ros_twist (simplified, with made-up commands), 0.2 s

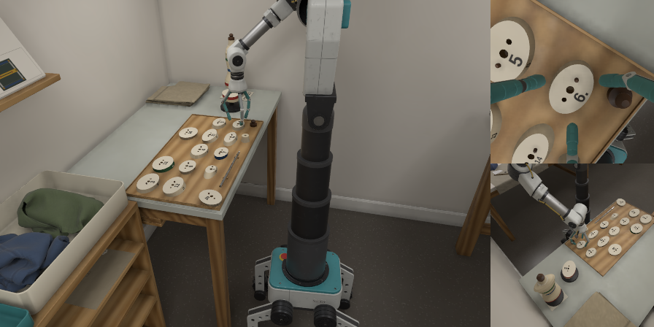R 344 -474 849, 0 0 -100, -99 12 0, 74, tips 0 -43 199, 38 22 200, -37 22 200. Base. Camera 60 1122 1652, 14 -83 -55, -99 -14 -3

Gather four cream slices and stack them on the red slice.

twist: {linear: {x: -0.004, y: 0.000, z: -0.076}, angular: {x: 0.00, y: 0.00, z: 0.00}}
gripper: {position: 0.074}
thumb: {thumb_x: 0.000, thumb_y: 0.000, thumb_z: 0.000}
index: {index_x: 0.000, index_y: 0.000, index_z: 0.000}
middle: {middle_x: 0.000, middle_y: 0.000, middle_z: 0.000}
cmd_vel: {linear: {x: 0.000, y: 0.000}, angular: {z: 0.00}}
